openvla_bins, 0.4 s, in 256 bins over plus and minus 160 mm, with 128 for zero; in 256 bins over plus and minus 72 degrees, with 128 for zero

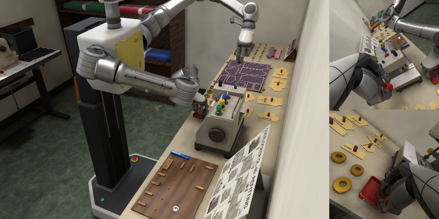R 194 17 1535, 5 83 55, 90 20 -38, 20, tips 16 34 134, 27 71 136, 7 71 133, -11 47 60. L 383 -255 1379, 4 83 55, 32 -53 78, 14, tips 16 -34 134, 26 -64 135, 7 -64 135, -11 -46 60. Base. Camera 894, -4 -83 -55

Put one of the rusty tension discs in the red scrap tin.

128 122 124 128 128 128 84 127 126 129 128 128 128 128 129 129 128 128 128 128 128 128 128 128 128 0 128 128 127 128 128 128 128 128 128 128 128 128 128 128 128
